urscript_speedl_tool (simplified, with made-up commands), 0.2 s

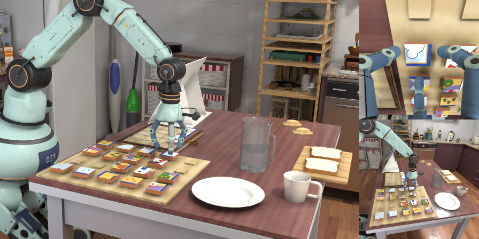R -17 473 1415, 0 100 0, -80 0 -61, 66, tips 0 -41 147, 36 20 147, -35 21 146. Base. Camera 527, 1 26 97, 100 -4 0

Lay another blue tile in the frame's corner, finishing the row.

speedl(in_tool([0.000, 0.000, 0.002, 0.01, -0.02, 0.02]), a=5)
rq_move(135)
set_thumb([0.000, 0.000, 0.000])
set_index([0.000, 0.000, 0.000])
set_middle([0.000, 0.000, 0.000])
set_base([0.000, 0.000, 0.00])
